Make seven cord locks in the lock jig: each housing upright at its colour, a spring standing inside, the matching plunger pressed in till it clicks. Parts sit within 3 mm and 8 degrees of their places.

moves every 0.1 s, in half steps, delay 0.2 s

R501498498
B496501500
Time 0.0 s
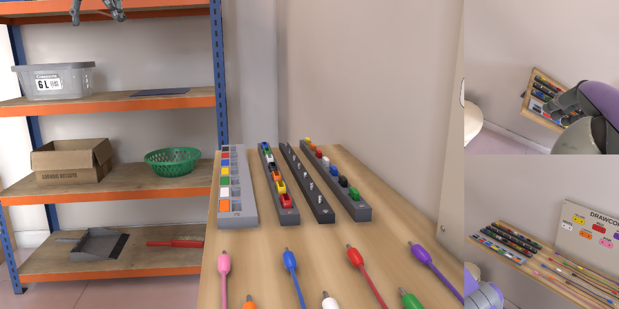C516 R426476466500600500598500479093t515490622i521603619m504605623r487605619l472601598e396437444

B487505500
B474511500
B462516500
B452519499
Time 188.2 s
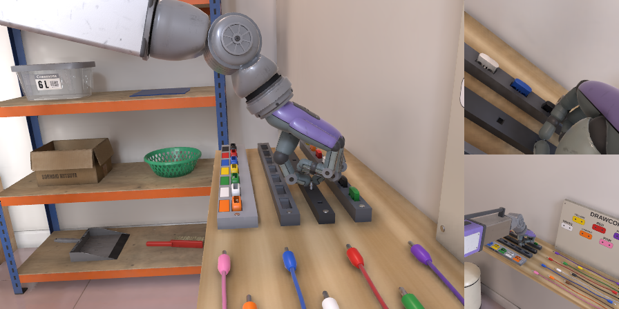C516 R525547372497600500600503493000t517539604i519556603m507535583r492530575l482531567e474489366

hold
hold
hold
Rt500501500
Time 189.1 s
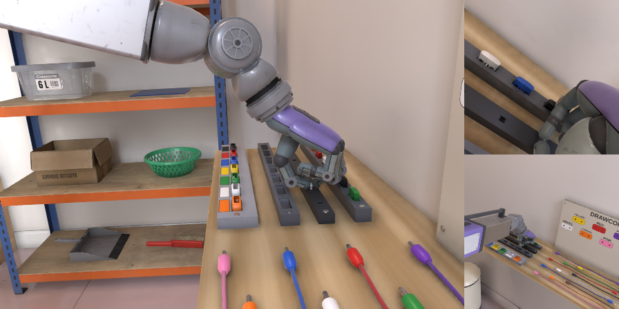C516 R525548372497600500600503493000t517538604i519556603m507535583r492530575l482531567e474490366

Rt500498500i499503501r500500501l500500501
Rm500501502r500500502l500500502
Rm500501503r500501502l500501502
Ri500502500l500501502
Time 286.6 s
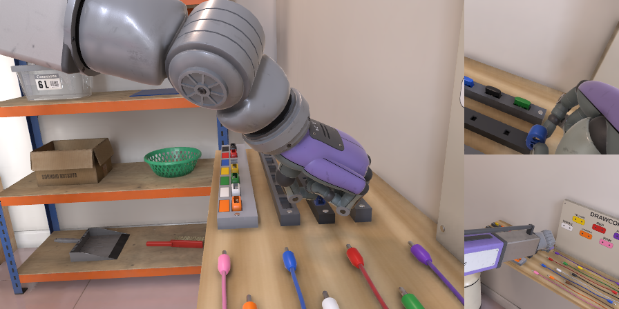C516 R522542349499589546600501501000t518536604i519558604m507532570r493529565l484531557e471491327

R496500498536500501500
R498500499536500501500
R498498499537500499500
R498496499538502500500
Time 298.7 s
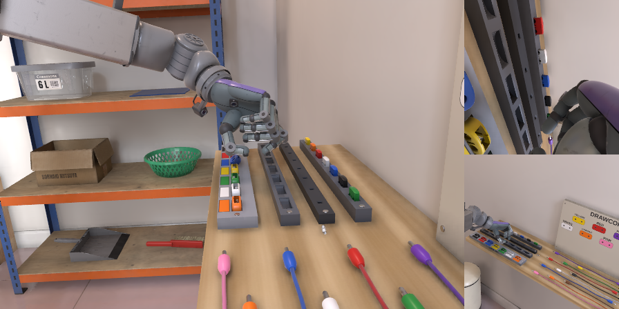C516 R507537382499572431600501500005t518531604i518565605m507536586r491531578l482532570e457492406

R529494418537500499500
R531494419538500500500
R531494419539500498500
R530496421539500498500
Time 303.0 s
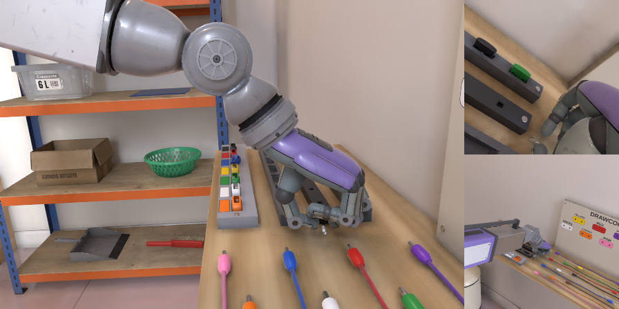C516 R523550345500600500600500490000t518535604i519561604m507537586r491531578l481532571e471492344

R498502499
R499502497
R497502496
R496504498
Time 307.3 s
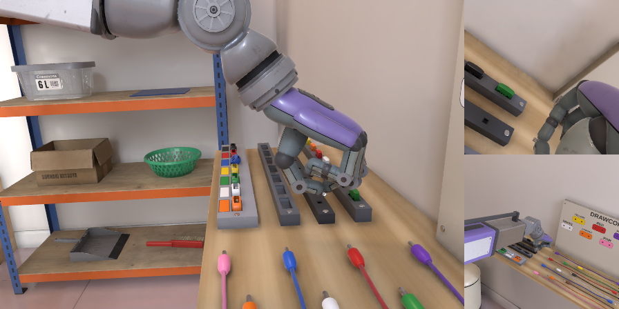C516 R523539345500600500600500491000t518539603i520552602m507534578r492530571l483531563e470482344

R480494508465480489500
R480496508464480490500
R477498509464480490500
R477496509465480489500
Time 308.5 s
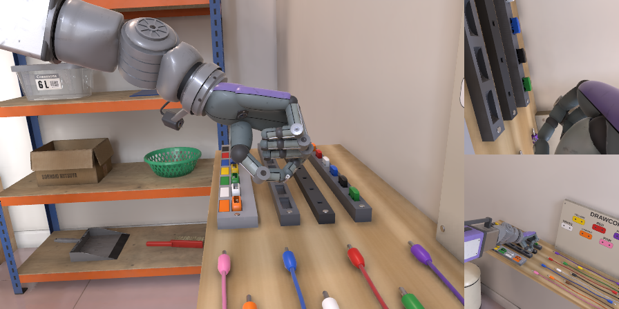C516 R513535348531576443593487534000t518540604i520553603m507534578r492530571l483531563e448489361

R477498509464482490500
R477498509465480489500
R478498507465480489500
R477500509465480489500
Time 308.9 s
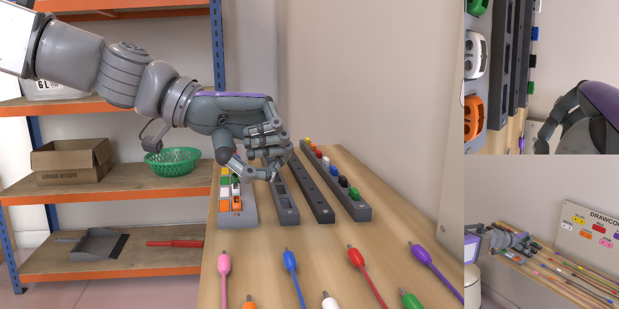C516 R509534350544559432587490549000t518540604i520553603m507534578r492530571l483531563e441494364

R477500509464480490500
R477500509464480490500
R479502505467482490500
R485514503479488493500
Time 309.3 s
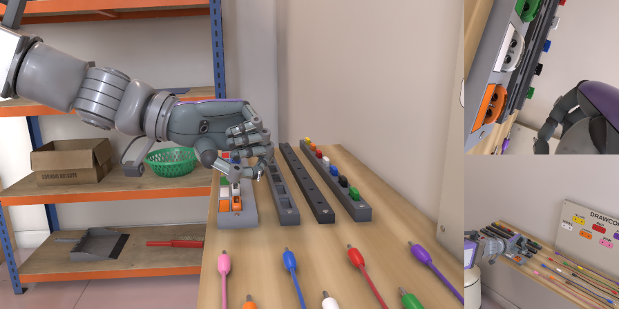C516 R506534351556541428580496560000t518540604i520553603m507534578r492530571l483531563e433500365

R494524499
R498532499
R501532498
R499520497
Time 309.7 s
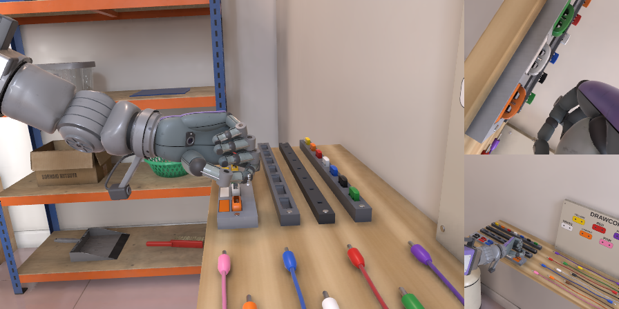C516 R503535353565524428573504568000t518540604i520553603m507534578r492530571l483531563e429506364

R499508497
hold
hold
R498500499
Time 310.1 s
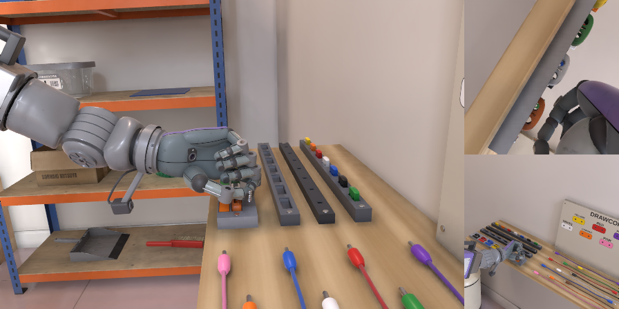C516 R503540353565524428573504568000t518540604i520553603m507534578r492530571l483531563e430510364

R498504499
R498510499
R499512497
R499510497
R498506499
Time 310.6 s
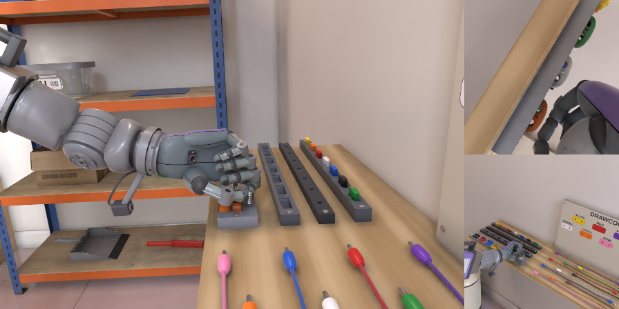C516 R503541353565524428573504568000t518540604i520553603m507534578r492530571l483531563e430511365

R498504499
R498504499
hold
hold
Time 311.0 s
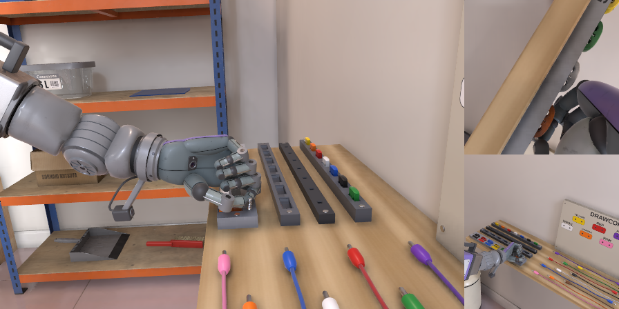C516 R503543353565524428573504568000t518540604i520553603m507534578r492530571l483531563e430512365

hold
Rt500501499r500500499
Rt500501500i500499500r500500499
Rt500499500i500501500r499500500l499500500
Rr499500500l499500500
Rt500498500i500502500r500500499l501500500
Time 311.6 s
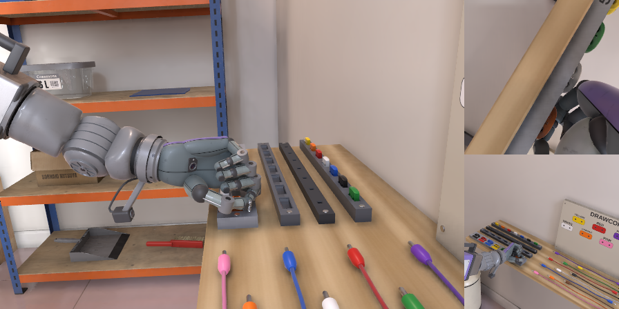C516 R503544353565524428573504568000t518540604i520553603m507534578r492530571l483531563e430512365

Rt500498500r501500500l501500500
Rt500495500i499505501
Rt500494501i498510502m500501504r500501503l500501502
Rt500496501m500502506
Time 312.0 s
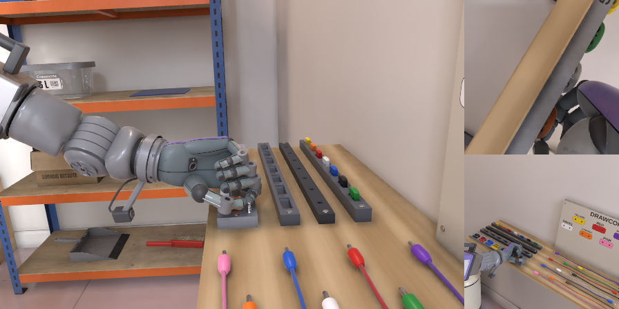C516 R503544353565525428573504568000t518538604i520554603m507534578r492530571l482531563e430512365

Rt500499500i499504501m500501503r499501503l500500502
Rm500501503r499501504l500501505
Ri500498500m500501503l500501505
R499496497l500501502
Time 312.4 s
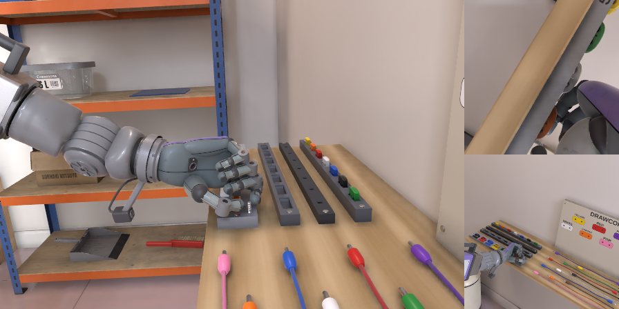C516 R503544353565524428573504568001t518533604i518563605m507535583r492531574l482532565e430512365

R499486497m499501503r500500501l500500502
R499476497
R498468499
R500466500l500500502
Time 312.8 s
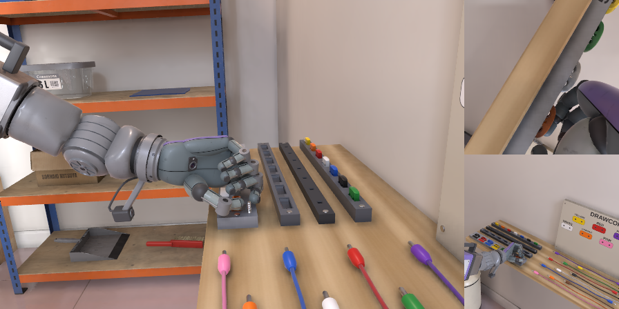C516 R503543353565525428573504568000t518534604i518562605m507536586r491531578l482532568e430512365

R500466500
R499476497506504501500
R499486493518510505500
R500496491529516509500
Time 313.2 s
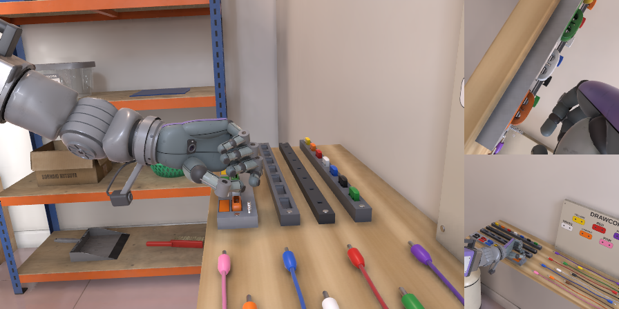C516 R503537353565525428573504568000t518534604i518561605m506536587r491531578l482532570e430506365

R500500491535520511500
R502500492535520511500
R500500491535520511500
R500498491535520511500
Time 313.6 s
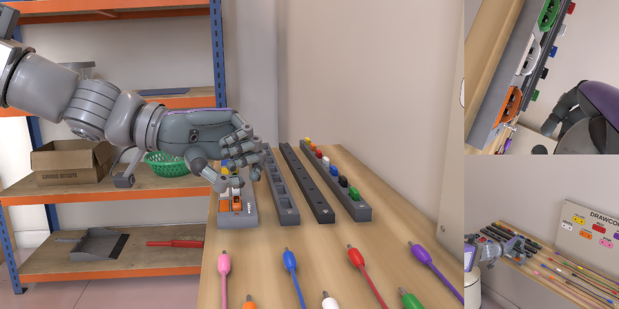C516 R503536352557540428579497561000t518534604i518561605m506536587r491531578l482532570e431501365

R500500491535520511500
R500500491535520511500
R500500491535520511500
R500500491535520511500
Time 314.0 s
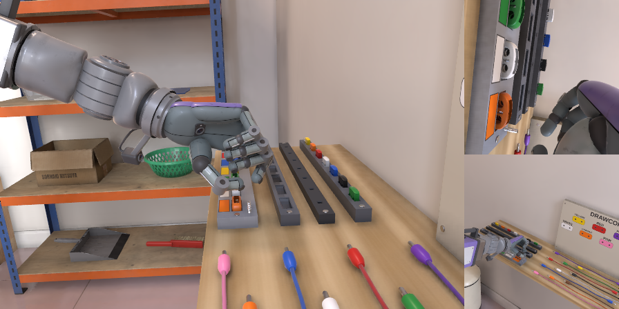C516 R503537350543560433587491548000t518534604i518561605m506536587r491531578l482532570e435496364

R500500491535520511500
R500500491535520511500
R499500493535518511500
R497500492535520511500
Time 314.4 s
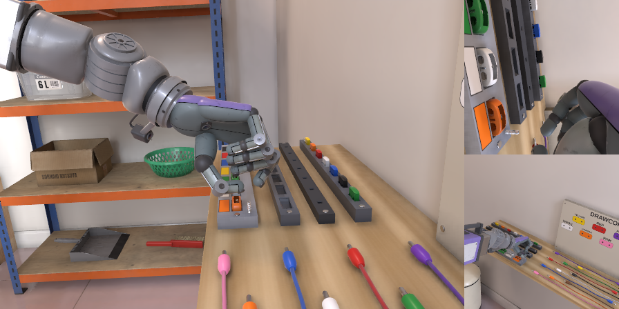C516 R503538349529577444594489533000t518534604i518561605m506536587r491531578l482532570e439491361

R498500490535520511500
R500502491534520513500
R500500491535518511500
R500500491535520511500
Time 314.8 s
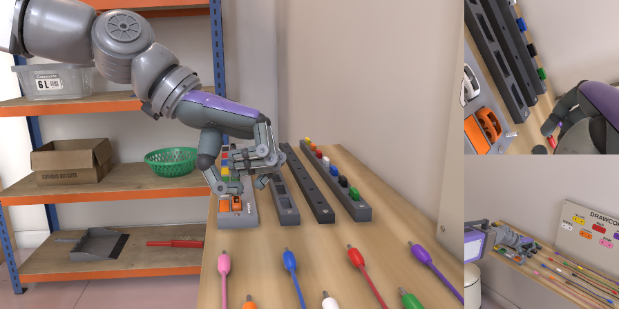C516 R502539348516591461598491518000t518534604i518561605m506536587r491531578l482532570e443486357

R498500490535520511500
R500500491535520511500
R499500493535520511500
R499504493528516510500
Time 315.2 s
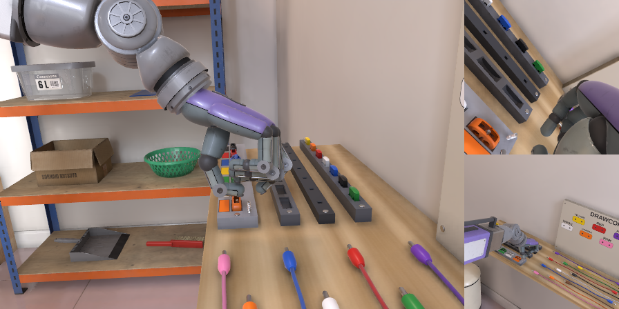C516 R502540348504598481600496503000t518534604i518561605m506536587r491531578l482532570e448483351

R498506495
R499508497
hold
R498500499500500500500
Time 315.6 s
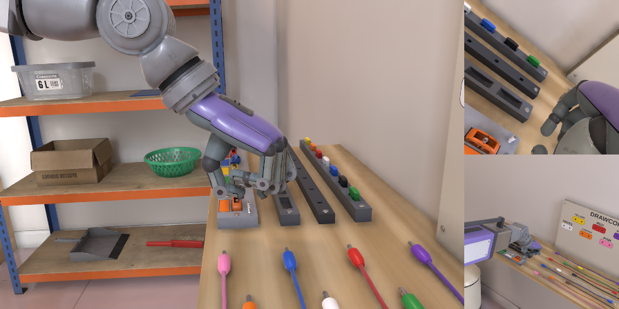C516 R502541347497600500600503493000t518534604i518561605m506536587r491531578l482532570e451483346

R498498499
hold
R497500501t499501500i500498499
R496504516t500501500i500499499
R497508532t500502499i501497498m500499497r500499497l501500498
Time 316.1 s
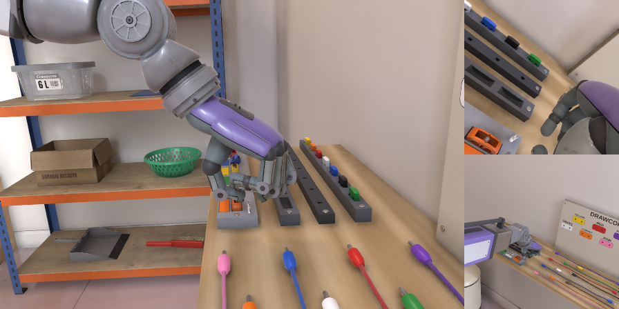C516 R502541347496600500600504493000t518534604i518561605m506536587r491531578l482532570e451483346

R497514532t500502500i500499500m501500500r500500499l500501500
R497520519t500502499i500498499m500500499r500500499
R499518506t500500501i500500501m500501502r500500501
R500512500t501500500i500499500
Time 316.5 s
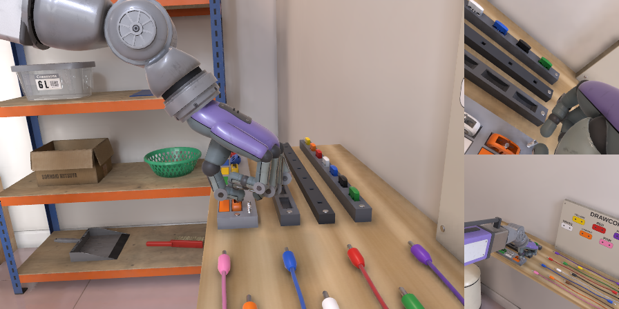C516 R501543352496600500600504493000t518535603i519559603m506536585r491531577l482532569e451485350

Rt500500501i500500501
hold
hold
hold
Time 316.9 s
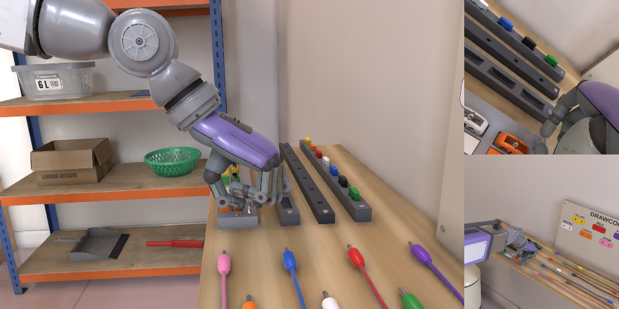C516 R501546353497600500600503493000t518536604i519559604m506536587r491531578l481533570e451487351

Rt500502500
Rt500501499i500499499m500499499r500500498l501500500
Rt500501500m500500499r500500499l501500501
Rl501500500
R498500499m500500499r500500499
Rr500500498l501500499
Rt500500499m500499499
Rt500501500m500500501r500500501l500500501
Rt500504500i501496499r500500501
hold
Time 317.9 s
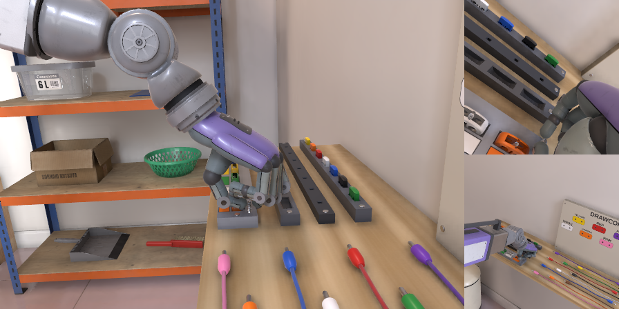C516 R501547353496600500600503493000t518538604i519558604m506536585r492531577l482532569e451487351

Ri501496499
Rt500499499i499500500r500500499
Rm500500498r500499497l501500499
Rm500499497l501500498
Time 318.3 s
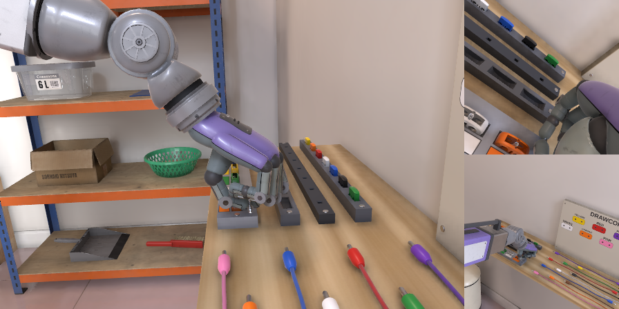C516 R501546353496600500600503493000t517540605i520556603m506536586r492531578l482532570e451487351

Rt500501499i500499499r500499497
Rr500500497
Rr500500498l501500499
Rm500500499
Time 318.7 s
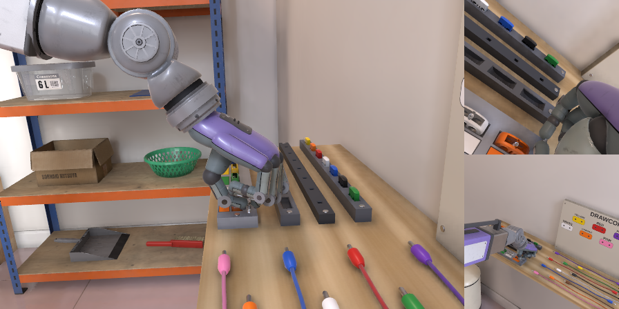C516 R501546353496600500600503493000t517539604i519556603m506535584r492531576l482532568e451487351

hold
hold
R499490497
R498482499
